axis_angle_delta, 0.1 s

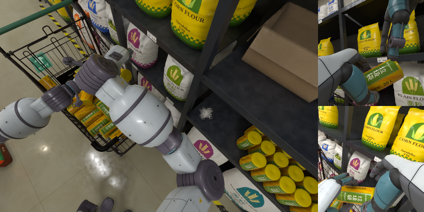R 679 117 1142, 19 29 -94, 98 -5 19, 80, tips 21 8 153, 30 108 155, 6 108 154. L 695 179 1052, 66 -41 -62, -74 -22 -64, 52, tips 21 -21 153, 30 -94 154, 6 -93 154. Base. Camera 348 -226 1675, 42 19 -89, 44 -90 2

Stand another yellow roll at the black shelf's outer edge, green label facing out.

right position: 0.0 0.0 -0.3; rotation: -0.77 -0.42 0.48 2.1; gripper: 8.0; thumb: 0.0 0.1 0.0; index: 0.0 0.0 0.0; middle: 0.0 0.0 0.0
left position: 0.0 0.0 0.1; rotation: -1.00 0.00 0.04 0.1; gripper: 3.7; thumb: 0.3 -2.3 -0.4; index: 0.0 1.4 -0.3; middle: 0.0 0.7 -0.2
